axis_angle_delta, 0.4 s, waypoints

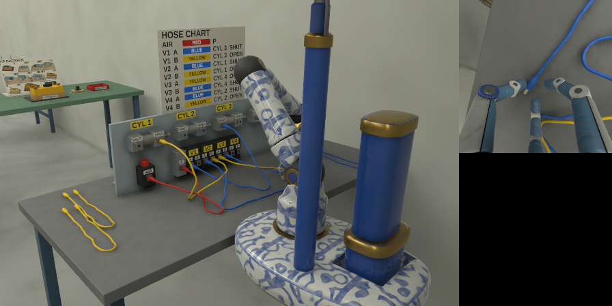R 310 -298 35, 0 0 -100, 100 -9 0, 35, tips 0 -26 147, 22 12 147, -22 13 146. Base. Camera -556 893 647, 67 -66 -33, -70 -71 0

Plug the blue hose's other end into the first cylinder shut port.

position: -0.1 0.3 -2.5; rotation: -0.07 0.10 -0.99 4.1; gripper: 3.6; thumb: 0.0 0.0 0.0; index: 0.1 0.1 0.0; middle: 0.1 0.0 0.0
